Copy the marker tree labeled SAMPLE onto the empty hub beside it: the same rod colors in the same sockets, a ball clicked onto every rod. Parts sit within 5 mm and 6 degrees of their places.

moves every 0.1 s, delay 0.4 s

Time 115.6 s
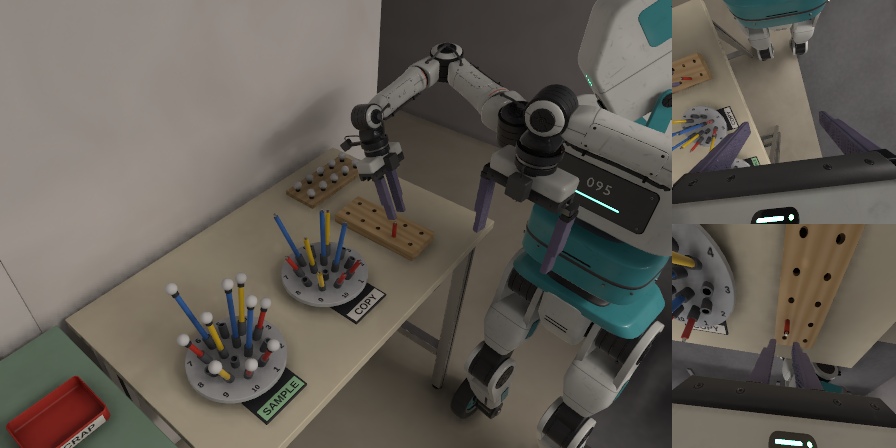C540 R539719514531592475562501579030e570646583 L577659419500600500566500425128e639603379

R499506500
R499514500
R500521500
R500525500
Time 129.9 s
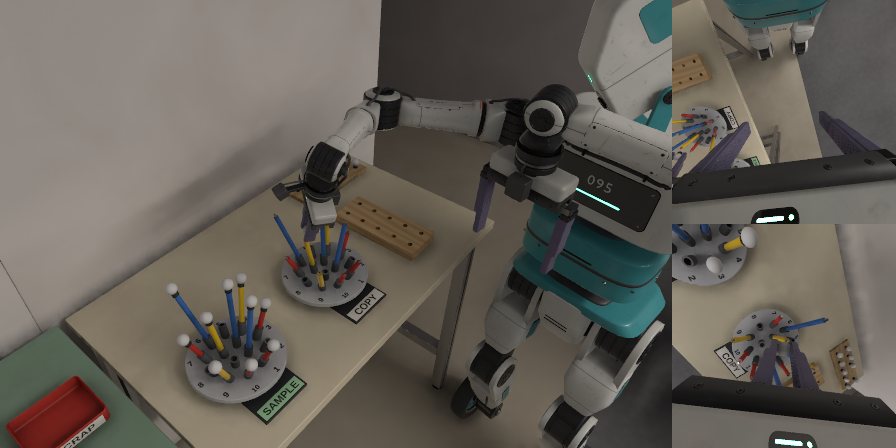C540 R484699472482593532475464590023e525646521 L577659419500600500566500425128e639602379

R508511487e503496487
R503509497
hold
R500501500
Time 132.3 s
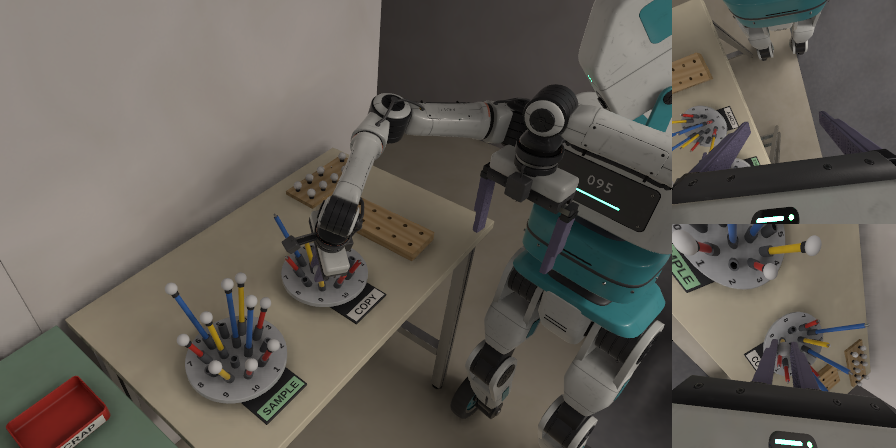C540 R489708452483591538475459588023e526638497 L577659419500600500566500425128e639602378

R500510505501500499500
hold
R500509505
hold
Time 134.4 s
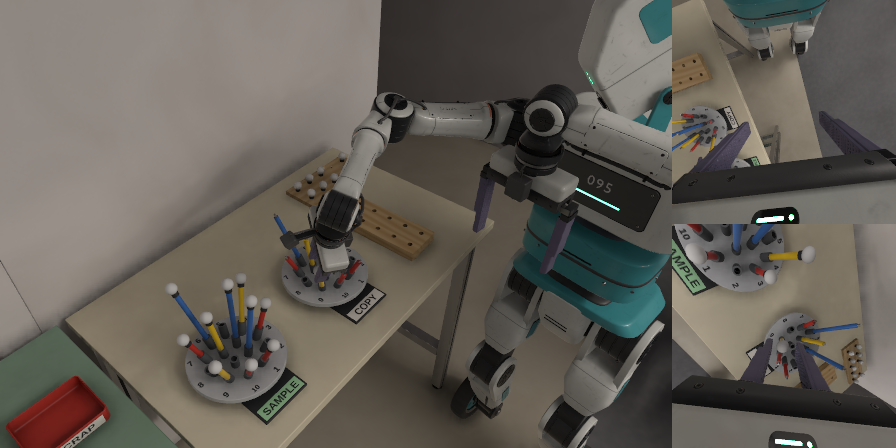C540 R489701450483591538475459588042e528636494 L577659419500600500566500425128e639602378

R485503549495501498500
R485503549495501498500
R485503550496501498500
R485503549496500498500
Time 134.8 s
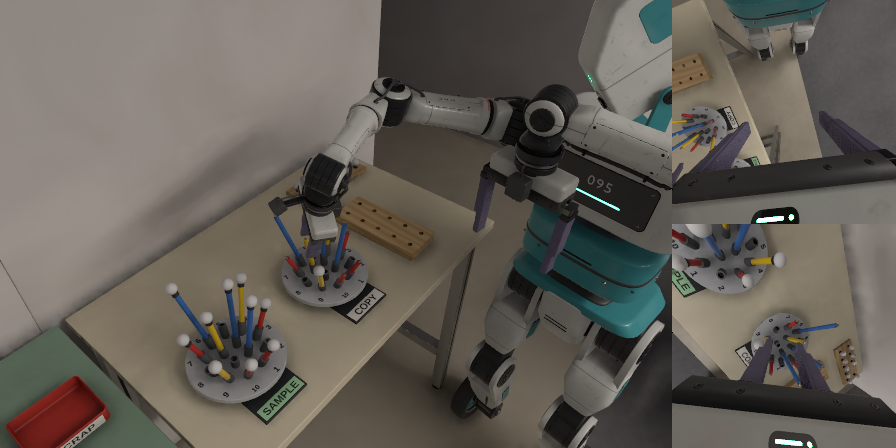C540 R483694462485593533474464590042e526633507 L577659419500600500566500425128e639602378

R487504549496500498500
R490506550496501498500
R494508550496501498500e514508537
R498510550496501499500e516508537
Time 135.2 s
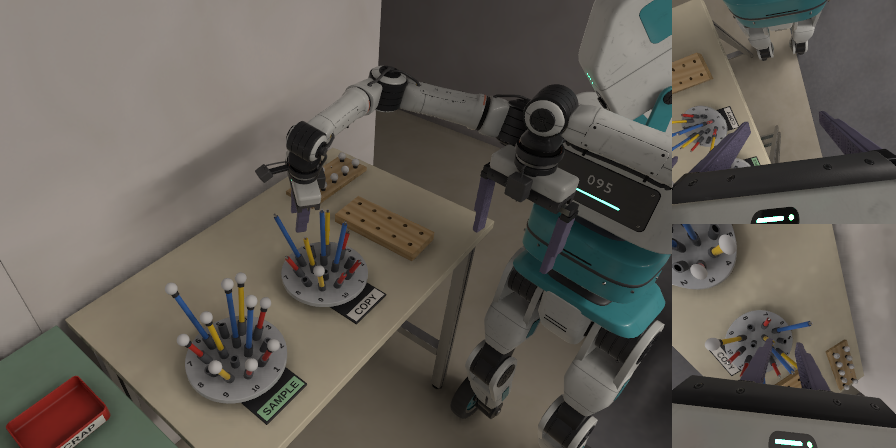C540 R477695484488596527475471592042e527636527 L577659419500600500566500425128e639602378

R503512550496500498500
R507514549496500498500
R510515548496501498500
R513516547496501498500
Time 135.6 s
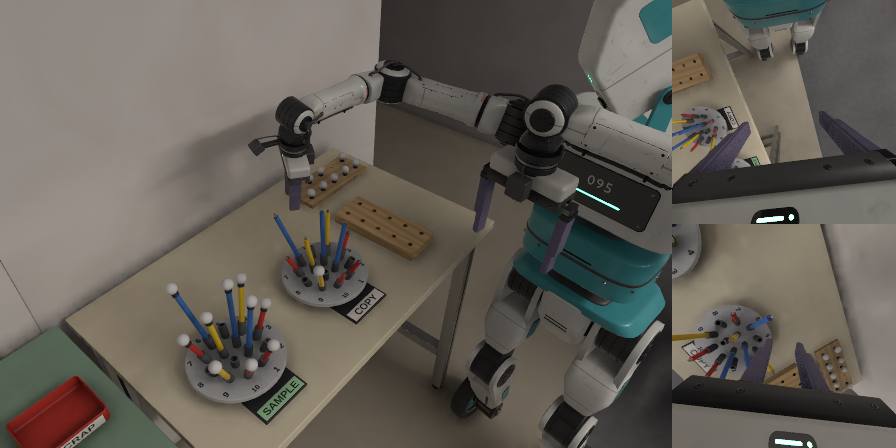C540 R472698505491598520474478594042e532640544 L577659419500600500566500425128e639602378

R515516547496501498500
R515517547496500498500
R515517547496500498500
R515517547496501498500e526515520
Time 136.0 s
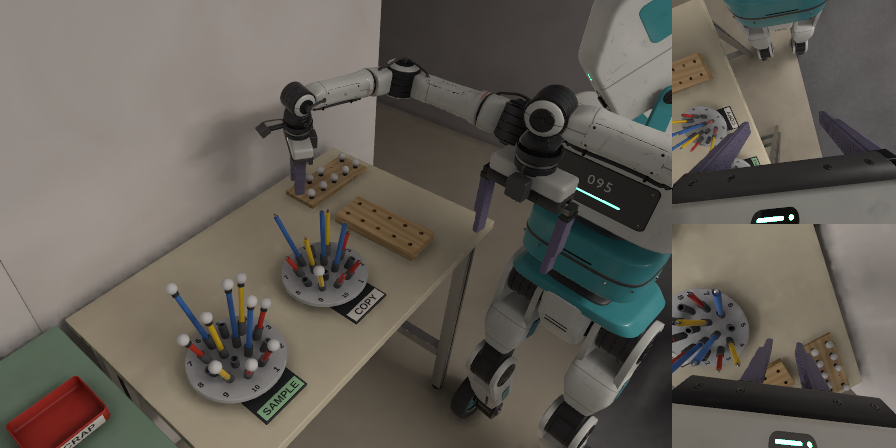C540 R474704527494599513474485596042e540646560 L577659419500600500566500425128e639602378

R515517546496501498500e525516517
R514519545497500498500
R512524538497500499500
R510529529498501499500
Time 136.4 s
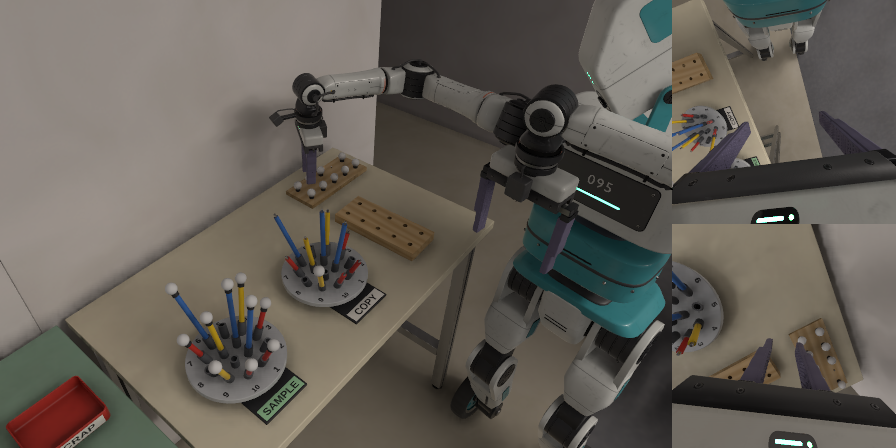C540 R481711548497600507474493596042e552652572 L577659419500600500566500425128e639602378

R506528518
R502524508500500500500
R500513502
hold
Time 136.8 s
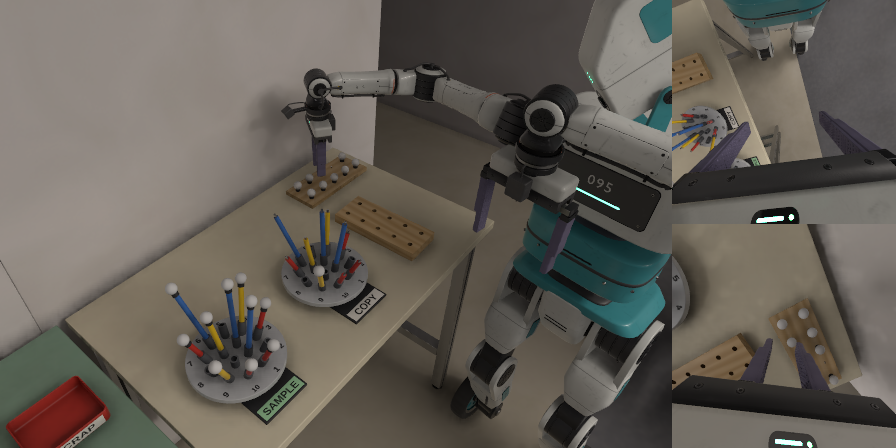C540 R487720567499600501475499597042e561658578 L577659419500600500566500425128e639602378

hold
R500500500
R500502500
R500510500e498504499
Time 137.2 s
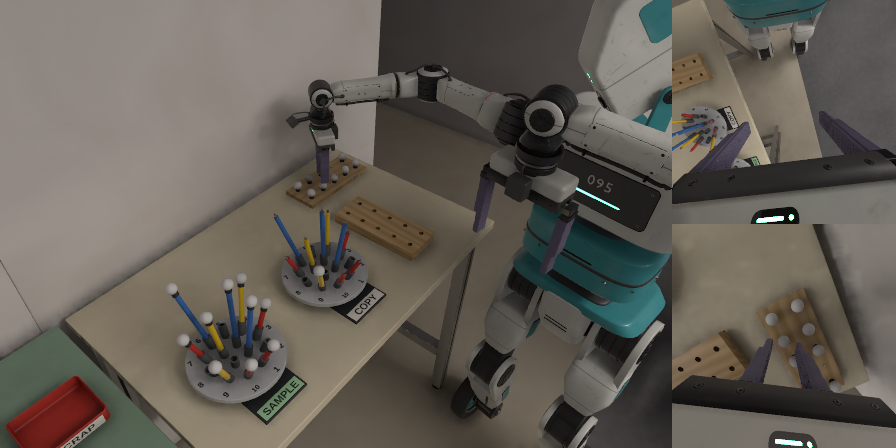C540 R488730572500600500475500597042e563658579 L577659419500600500566500425128e639602378

R500518500
R499521500
R500520500
R500512500
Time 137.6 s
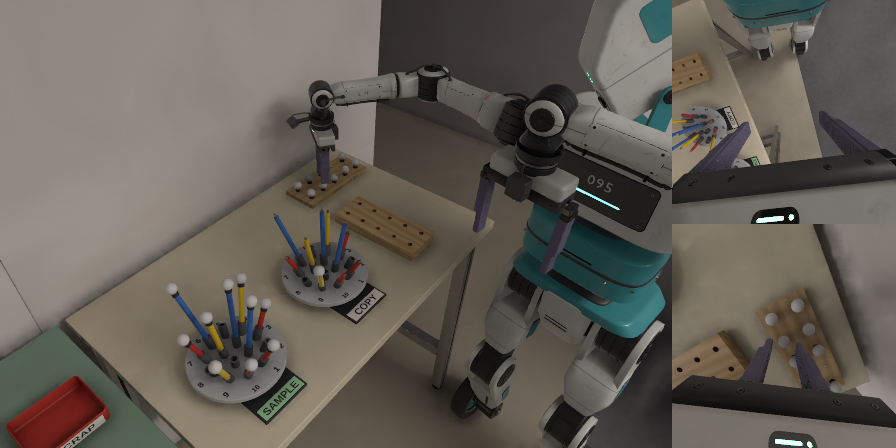C540 R488731572500600500475500597042e563658579 L577659419500600500566500425128e639602378

hold
hold
R500500500500500500460
R500500500500500500460
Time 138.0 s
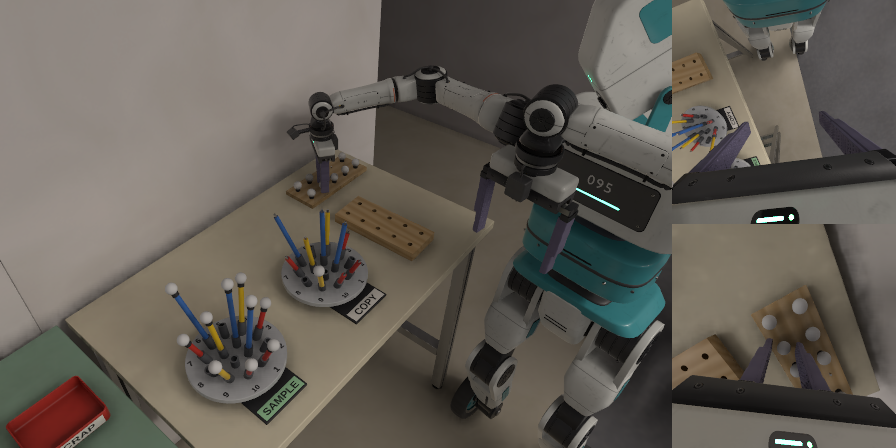C540 R488739572500600500475500597042e562659578 L577659419500600500566500425128e639602378

R500500500500500500460
R500500500500500500467
hold
hold
hold
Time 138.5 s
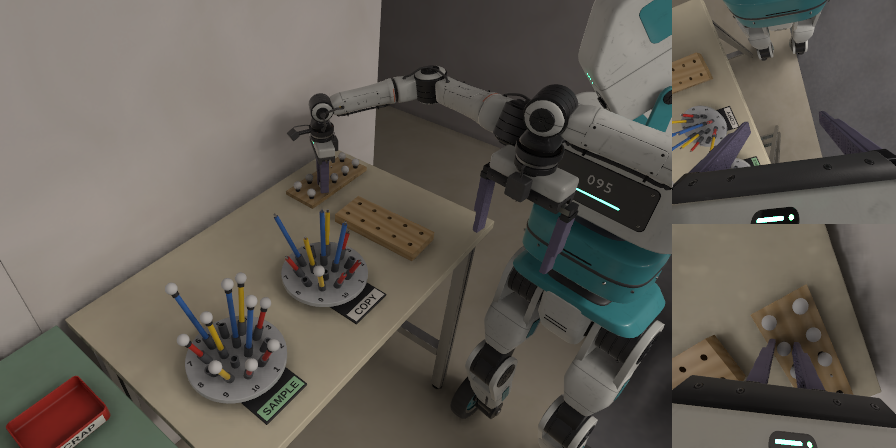C540 R488739572500600500475500597025e562659578 L577659419500600500566500425128e639602378

hold
R500488500
R500475498
R498465491
R494461481502500500500e493498496
R491464469503500501500
R488470461503500502500
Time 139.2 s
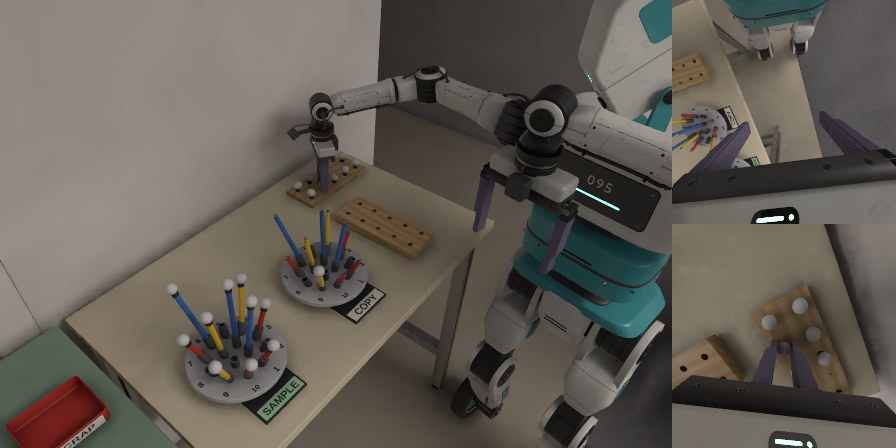C540 R488737572500600500475500597023e562659579 L577659419500600500566500425128e639602378

R487475458504500502500
R487476457504500502500
R487476456503500502500
R487476456503500502500
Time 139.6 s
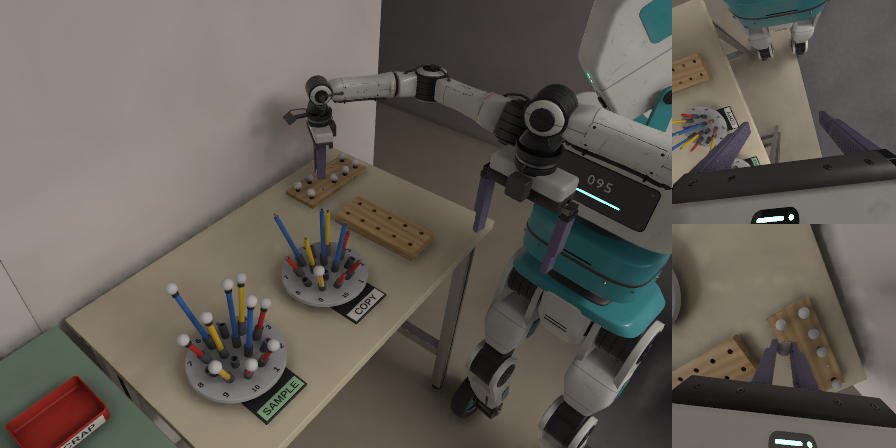C540 R486722564498600502476497597023e561658578 L577659419500600500566500425128e639602378

R487476456503500502500
R487476456503500502500
R488476456503500502500
R489476455503500503500e477481469
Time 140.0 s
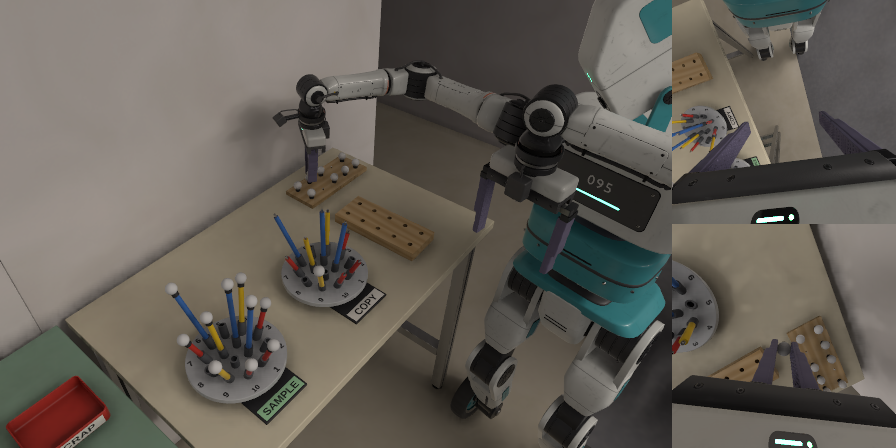C540 R480711545495600508476491597023e551652571 L577659419500600500566500425128e639602378

R493478454504500503500e480481469
R498480454504500503500e482482468
R505485453504499503500
R512488453504499503500
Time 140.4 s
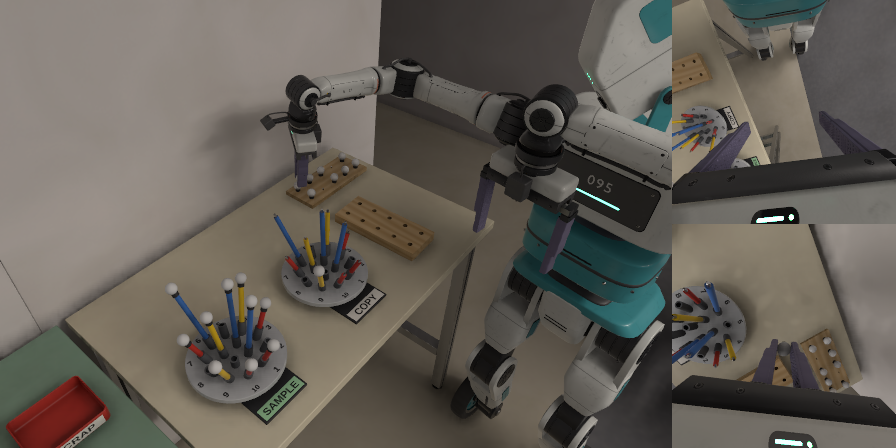C540 R475700525492599513476485596023e541646560 L577659419500600500566500425128e639602378

R520493454504500502500
R525497456504500502500
R529500459503500502500
R531501460503500502500
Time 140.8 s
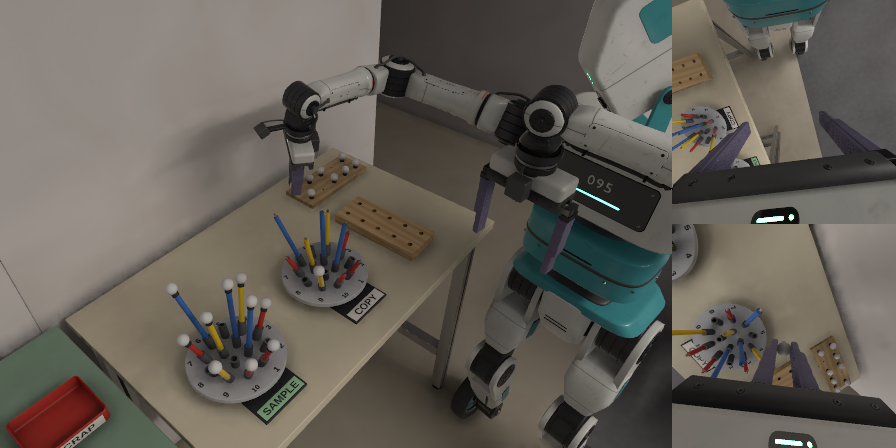C540 R474691505487597519477478595023e533638546 L577659419500600500566500425128e639602378

R532502461504500502500e494490470
R533502460504500502500e496484466
R532502460503500502500e500477463
R532503461503500502500e502478460
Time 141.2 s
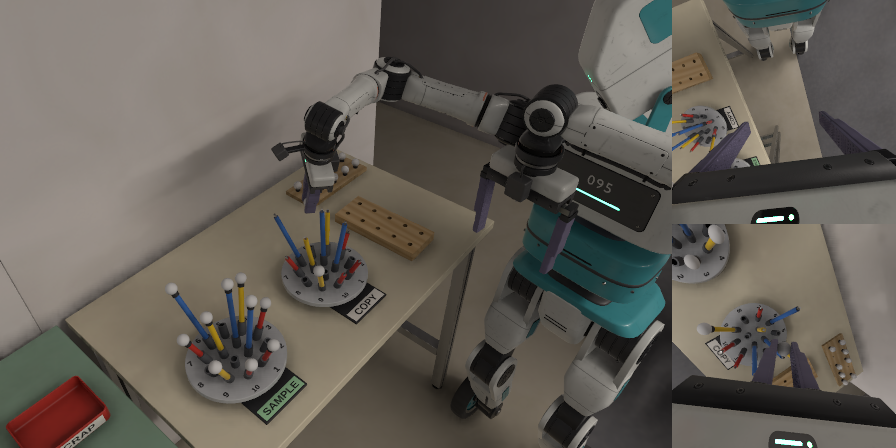C540 R485689486483595525478472593023e529635535 L577659419500600500566500425128e639602378

R530506463504500502500e502487459
R527513467503500502500
R518525481502500501500
R507533495501500500500
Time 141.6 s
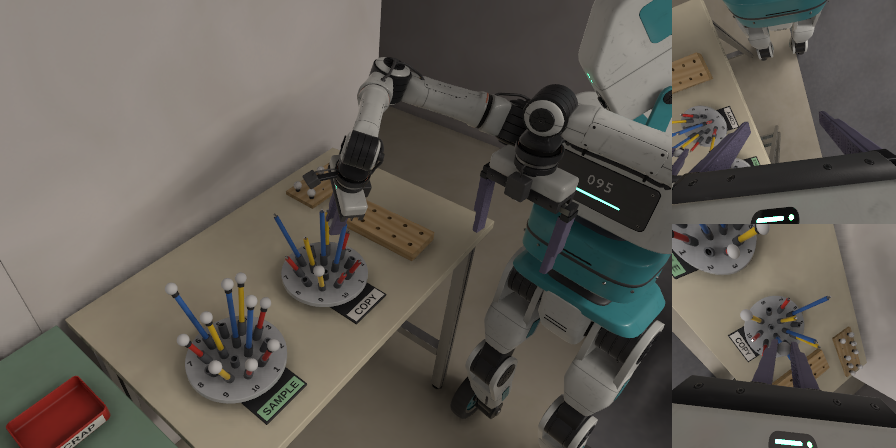C540 R499690468480593531479465591023e528628521 L577659419500600500566500425128e639602378

R498535505
R494533510500500500500
R494528511
R495521509
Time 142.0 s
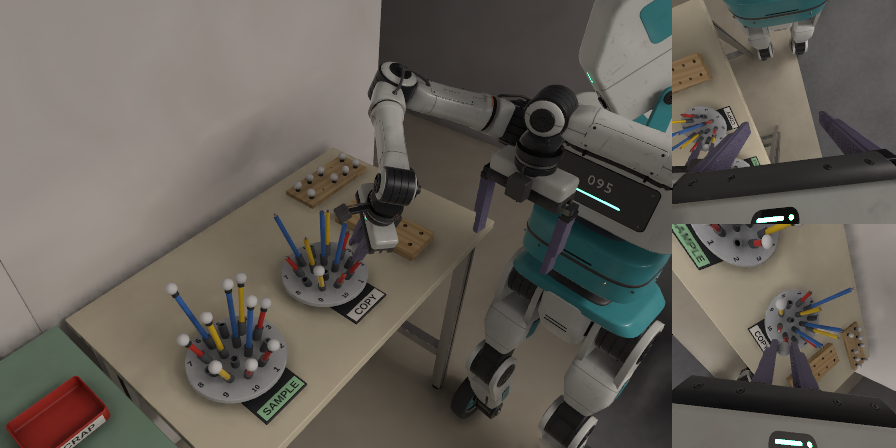C540 R510696455477590536480459589023e528626506 L577659419500600500566500425128e639602378

R497511505
R499504502
hold
hold
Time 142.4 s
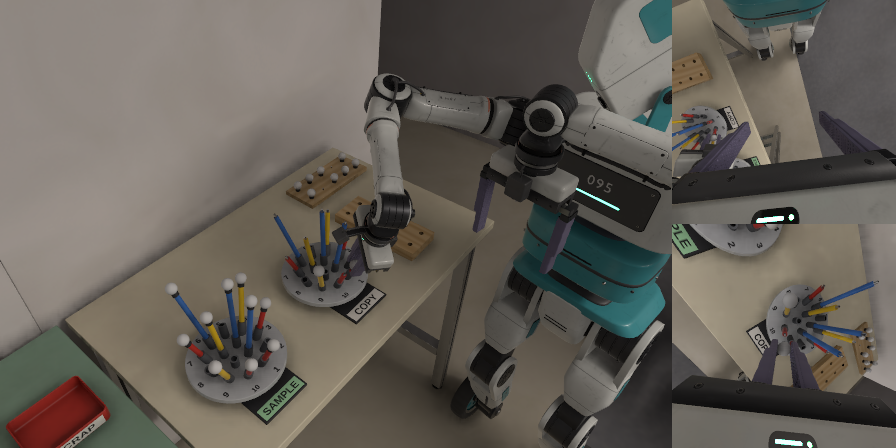C540 R509711458477590537481459589023e526632507 L577659419500600500566500425128e639602378

R494501500
R489502499
R492503500
R496504501
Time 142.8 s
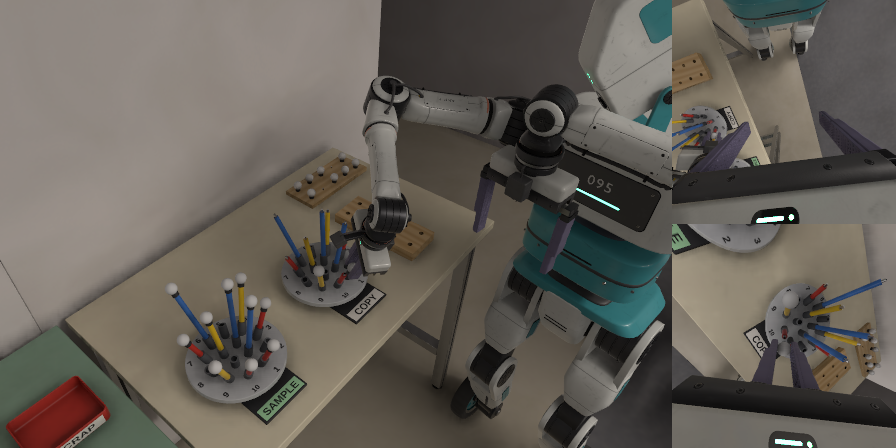C540 R508714460477590536480459589023e526634508 L577659419500600500566500425128e639602378

R498505502
R499505502
R499504502
R499504501
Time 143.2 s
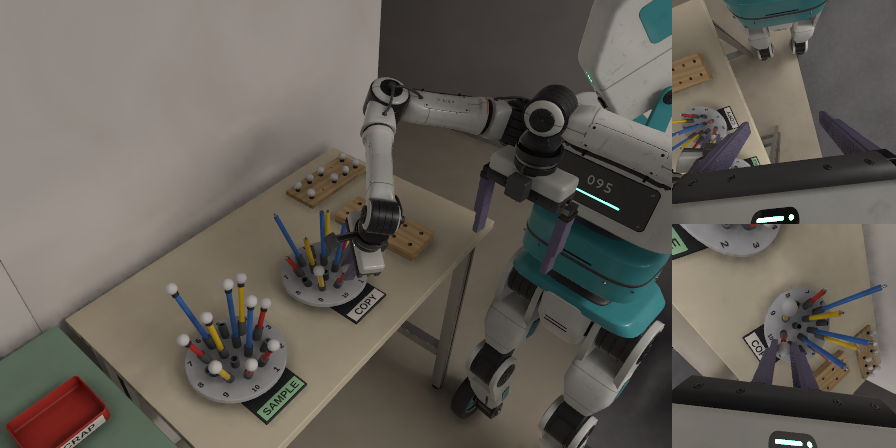C540 R505715460477590537480459589023e526635507 L577659419500600500566500425128e639602378

hold
hold
hold
R499503502
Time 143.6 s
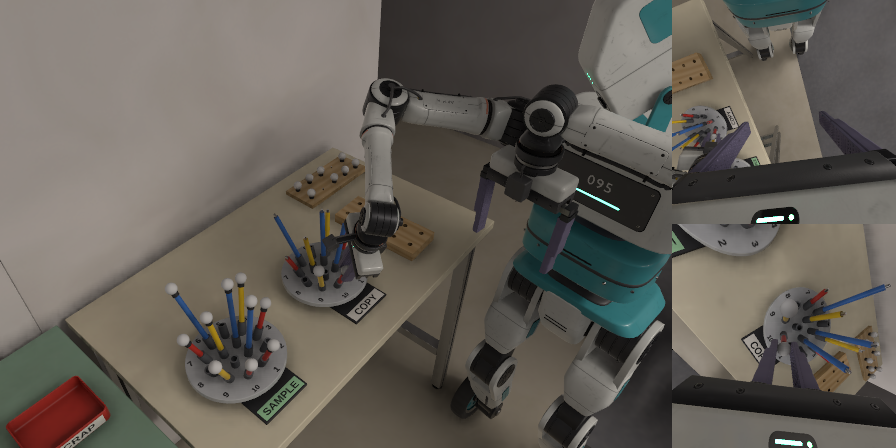C540 R504717460477590536480459589023e526635508 L577659419500600500566500425128e639602378

R499506503
R498508504
R498510505
R498510505
hold
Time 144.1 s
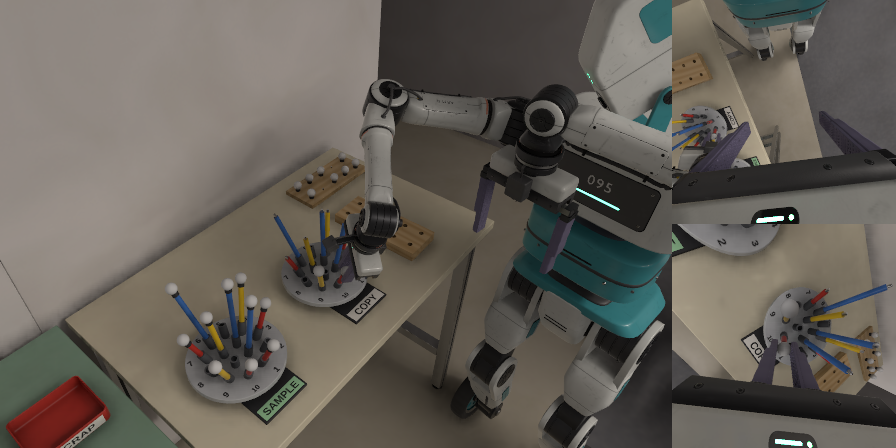C540 R504718461477590536481459589023e525636508 L577659419500600500566500425128e639602378

hold
R499505503
R499501501501500500519e501496498
R500501501
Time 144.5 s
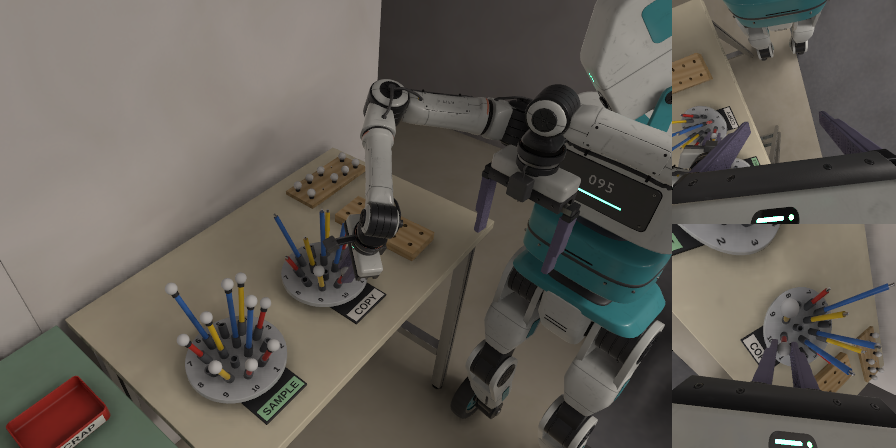C540 R504718461476590536481459589023e525636508 L577659419500600500566500425128e639602378

R500501501
hold
R500498499
R502490496
R505480491
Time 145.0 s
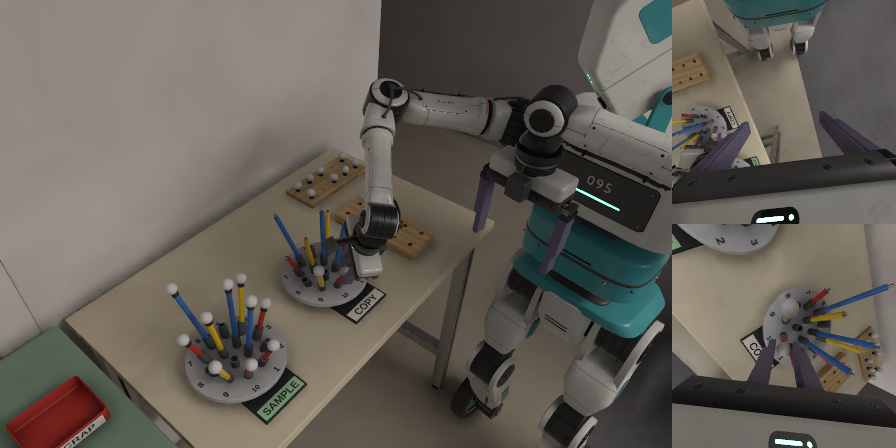C540 R504718461476590537481459589041e526635508 L577659419500600500566500425128e639603378

R508471488
R509465486
R510459483
R511455481e509477485
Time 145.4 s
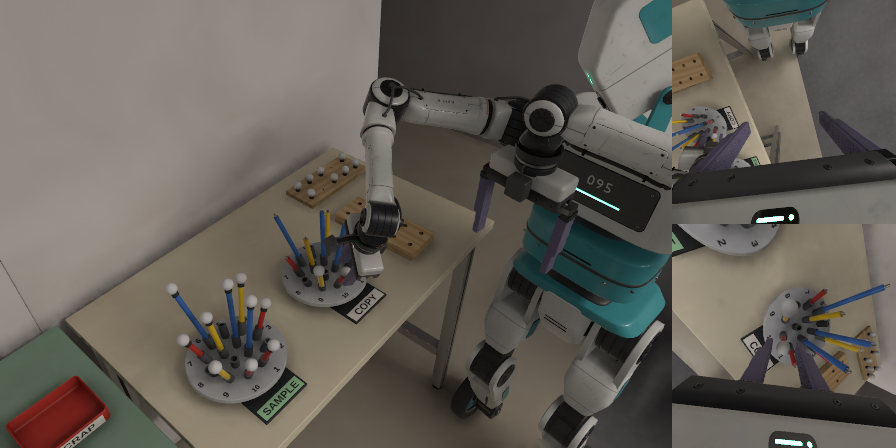C540 R505715460477590537481459589042e526635507 L577659419500600500566500425128e639602378

R512453481e513469483
R511453483e514471485
R504456494499500499500e514471497
R496463508498500498500e510476512
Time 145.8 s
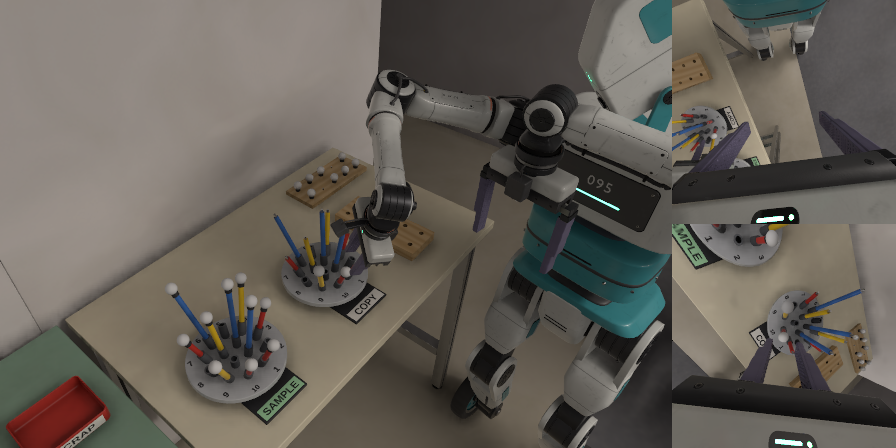C540 R509699453476590537480459589042e528629504 L577659419500600500566500425128e639602378

R486481525497500498500e501491528
R478501538497500498500e494505540
R473511544497500498500
R474513544498500498500
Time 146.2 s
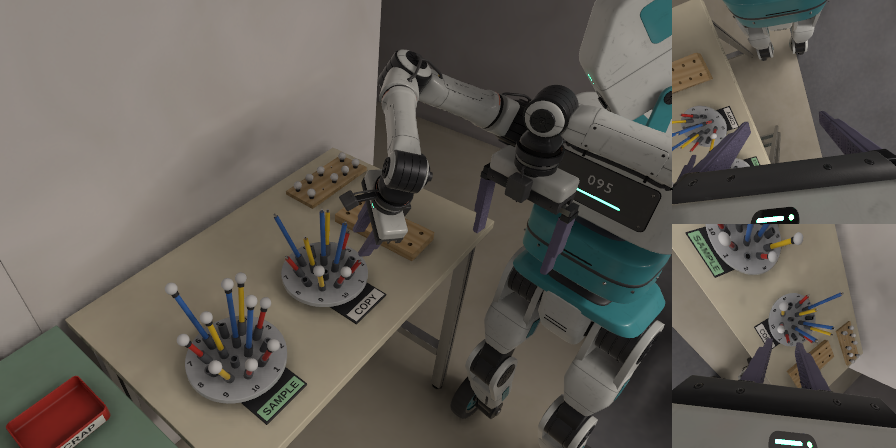C540 R512679449477591536480460589042e534616499 L577659419500600500566500425128e639602378

R475513543498500499500
R475512543497500499500
R475512543497501498500
R475513543498500498500
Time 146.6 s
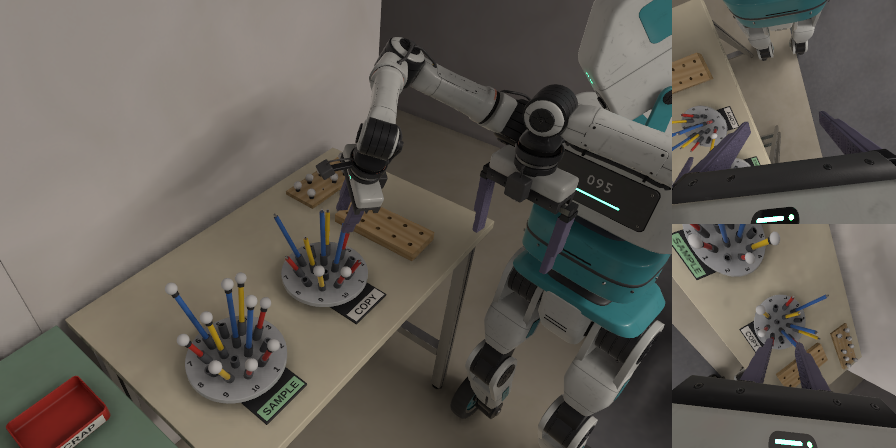C540 R502679465480593531479465591042e532616515 L577659419500600500566500425128e639602378

R474513543498500499500
R474513543498500499500
R475512543497500498500
R475513543497500498500
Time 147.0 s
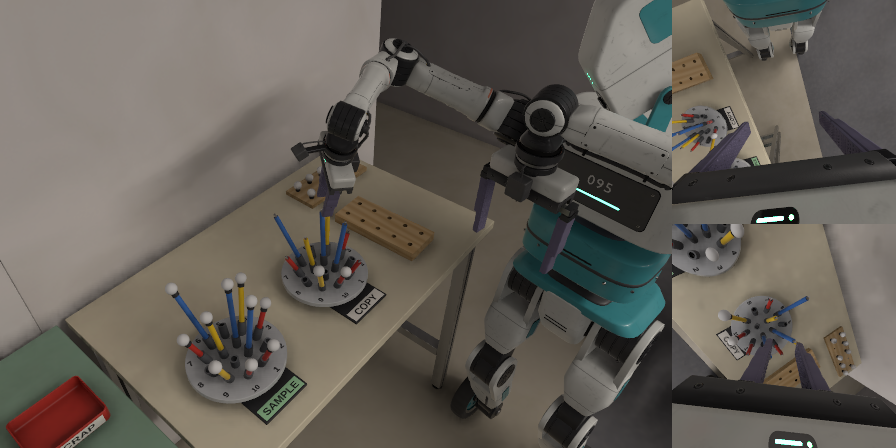C540 R491685484483595527478469593042e532623533 L577659419500600500566500425128e639602378

R478513544498500499500
R482513546498500499500
R488513547497500499500
R495514548497500498500
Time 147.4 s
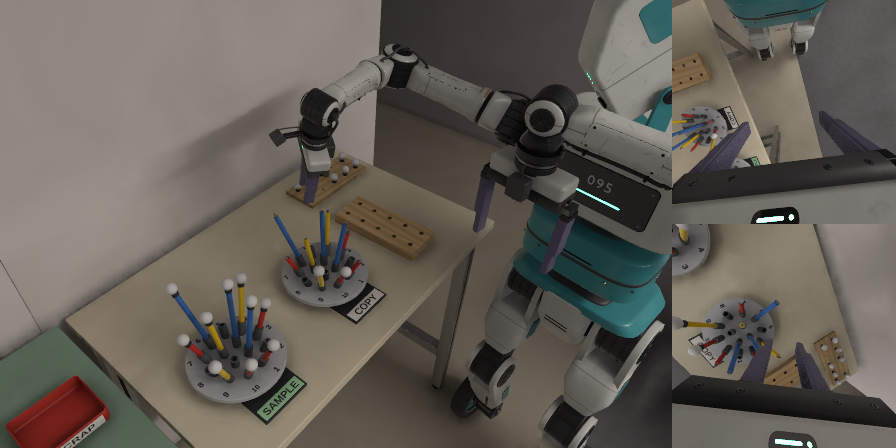C540 R480690503486596523477474594042e534631546 L577659419500600500566500425128e639602378

R504514548497500498500
R512514547497500498500
R519514546497500499500
R523513544498500498500
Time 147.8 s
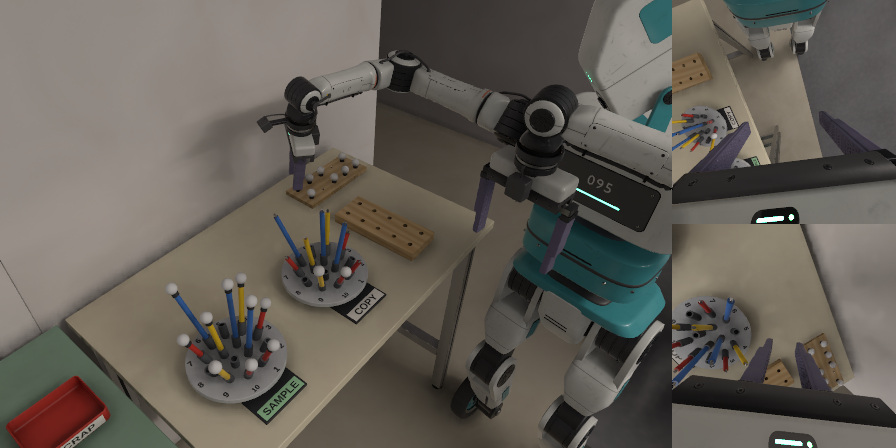C540 R473696523488598518477479595042e538639556 L577659419500600500566500425128e639602378

R525513543498500498500
R526513543497500498500
R527514543497501498500
R526513543498501497500e531513516
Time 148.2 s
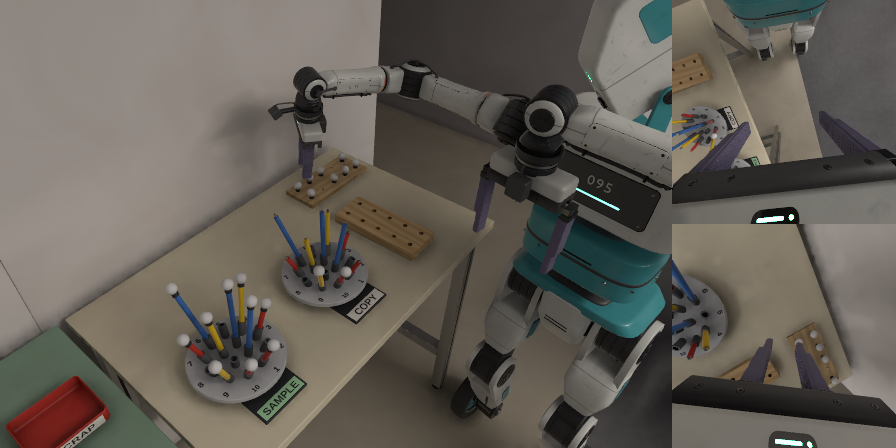C540 R479703544491599513476485596042e548651568 L577659419500600500566500425128e639602378

R526513543498500497500e532500517
R526513543497500498500e533493517
R526513543497500498500e532490515
R526512543498500498500e530490512
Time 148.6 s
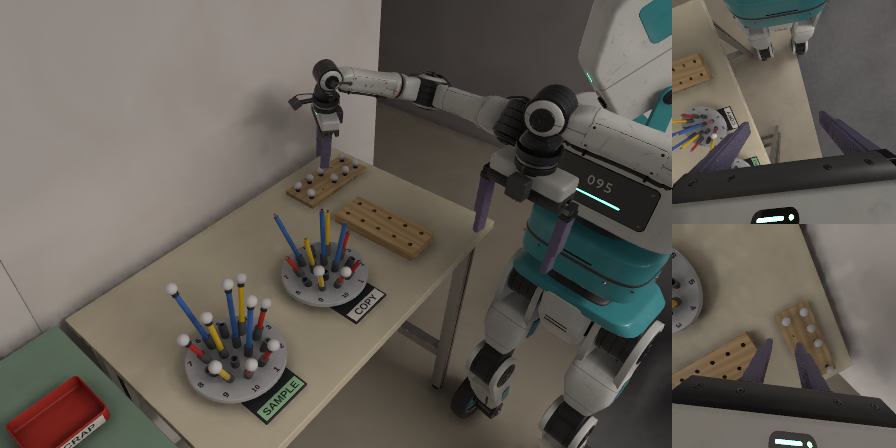C540 R490708562493599509476490597042e561663577 L577659419500600500566500425128e639602378

R525512543498500498500e525498508
R525514542497500498500e521504505
R522521536497500498500e517506503
R517527528e512506502
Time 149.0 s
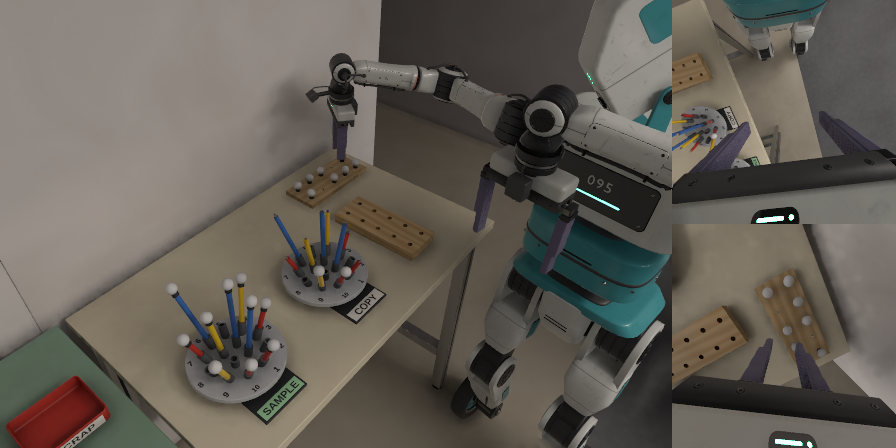C540 R501714582497600504475495597042e575662584 L577659419500600500566500425128e639602378

R510527516e506506501
R504523506e503506500
R501513502500501500500
R501504501
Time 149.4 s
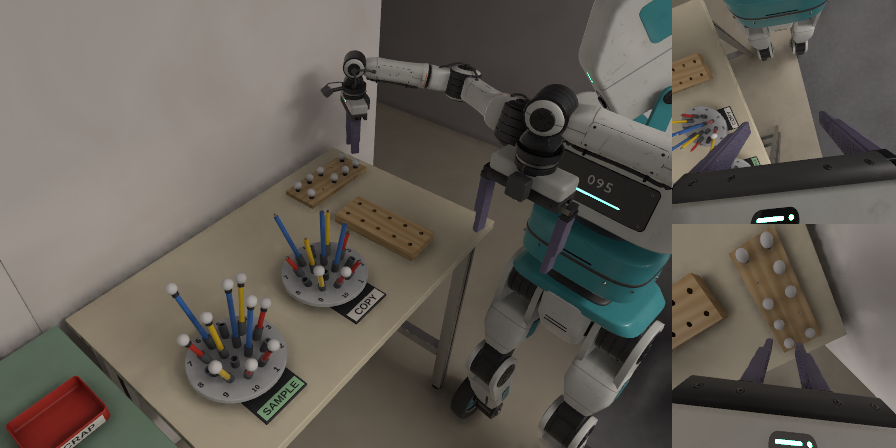C540 R511722598499600500475500597042e585662587 L577659419500600500566500425128e639602378

R500500500500500500500
hold
R499502500
R499510500
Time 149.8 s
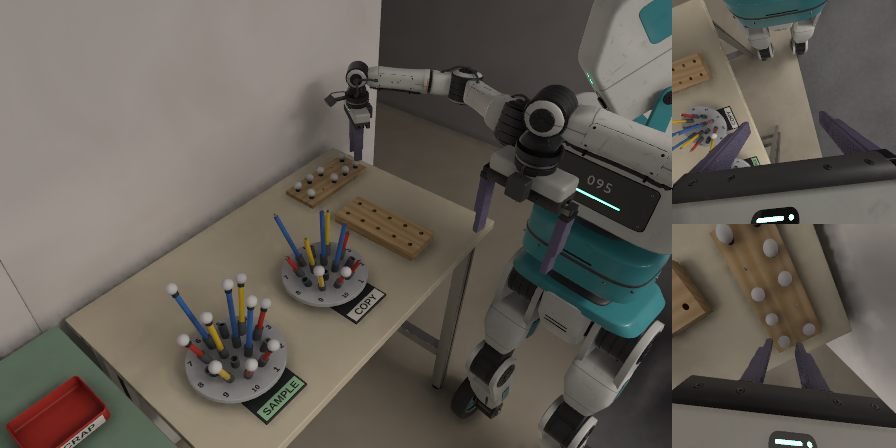C540 R513730602500600500476500597042e587665587 L577659419500600500566500425128e639602378

R500518500
R500521500
R500519500
R500511499
R500504499
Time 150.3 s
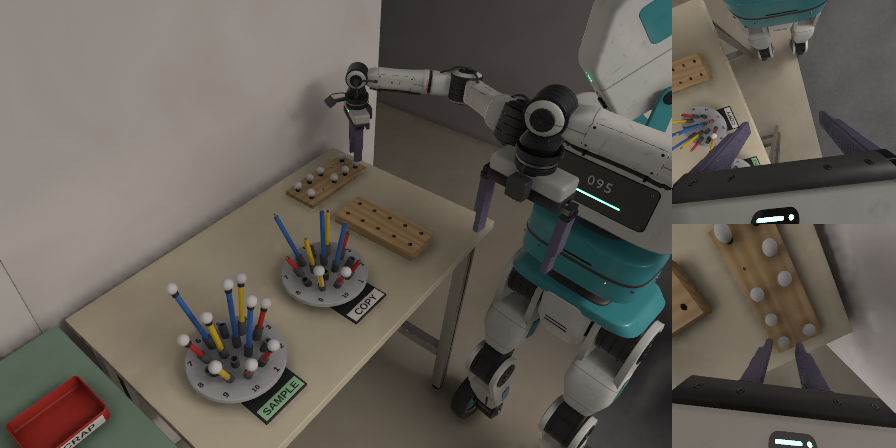C540 R513732602500600500476500597042e587665587 L577659419500600500566500425128e639602378

hold
R500500500500500500460
R500500500500500500460
R500500500500500500460
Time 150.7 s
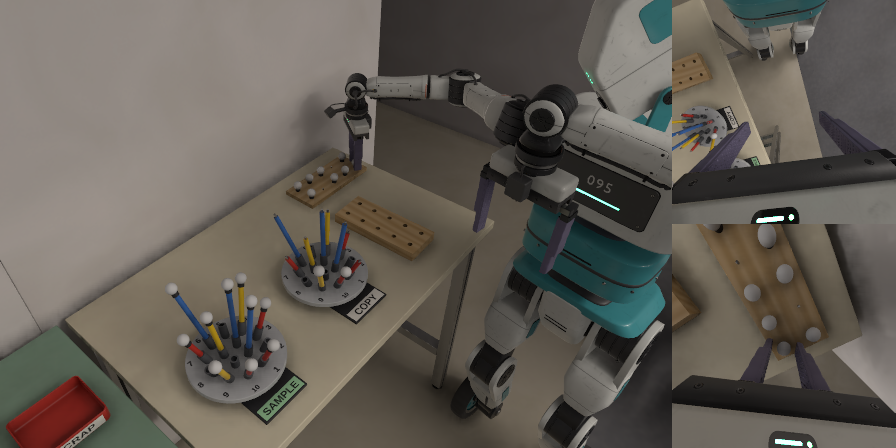C540 R513739601500600500476500597042e587666587 L577659419500600500566500425128e639602378

R500499500500500500467
hold
R500500500
hold
